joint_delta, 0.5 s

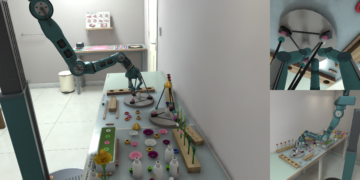R joints -5 17 85 -12 -60 -149, 569 38 119, 12 14 -98, -93 36 -6, 16, tips 0 -17 152, 13 8 152, -15 9 152. Torso joints 800. Base. Camera 115 -1187 620, 33 87 -36, 93 -36 -3

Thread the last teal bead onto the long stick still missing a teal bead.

R504494522505485491512t500495500i506503500m495503500 B500500500
